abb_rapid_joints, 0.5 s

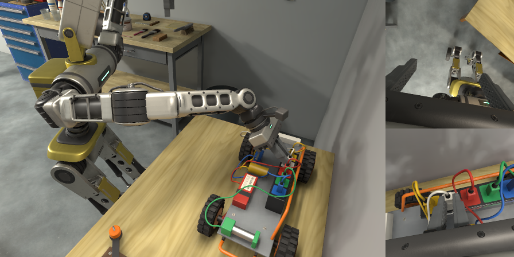R joints 110 24 -123 59 -104 55 -111, 710 -278 169, 65 -29 -70, -42 -91 -1, 12. L joints -9 146 45 83 147 -113 34, 318 244 440, 0 0 -100, 0 -100 0, 110. Torso joints 376. Base. Camera 488 -810 669, -6 79 -61, 100 7 0
T_ROB_R: MoveAbsJ [110.0,24.4,-123.1,59.2,-103.9,55.4,-111.3], vmax, fine, tool0;
T_ROB_R: g_MoveTo 12.1;
T_ROB_L: MoveAbsJ [-8.5,145.7,45.5,82.7,147.3,-113.3,33.9], vmax, fine, tool0;
T_ROB_L: g_MoveTo 110.0;
Set_torso [375.9];
Set_base [0.0,0.0,0.0];

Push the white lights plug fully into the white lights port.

T_ROB_R: MoveAbsJ [110.4,24.8,-122.6,59.4,-102.7,56.0,-112.9], vmax, fine, tool0;
T_ROB_R: g_MoveTo 27.1;
T_ROB_L: MoveAbsJ [-8.5,145.8,45.5,82.4,147.3,-113.5,33.8], vmax, fine, tool0;
Set_torso [375.1];
Set_base [0.0,0.1,0.0];
